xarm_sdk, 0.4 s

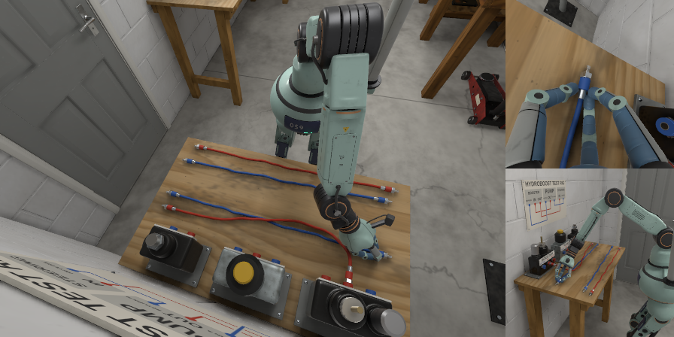R 541 293 898, 20 64 -74, 98 -18 11, 11, tips 0 -28 147, 7 2 149, -5 2 149. Base. Camera 740 57 1631, -45 -22 -86, -30 95 -8
arm.set_servo_cartesian([540.9, 292.9, 897.6, 171.5, -41.5, 85.0])
arm.set_gripper_position(67)
arm.move_thumb(0.0, -28.3, 147.2)
arm.move_index(6.7, 1.9, 149.5)
arm.move_middle(-5.3, 1.8, 148.6)
base.move(0.0, 0.0, 0.0)

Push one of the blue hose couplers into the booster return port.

arm.set_servo_cartesian([542.0, 293.3, 894.5, 170.9, -41.3, 85.5])
arm.set_gripper_position(50)
arm.move_thumb(0.0, -19.8, 144.1)
arm.move_index(-7.2, -4.2, 141.7)
arm.move_middle(6.8, -4.3, 141.7)
base.move(0.2, 0.0, 0.0)
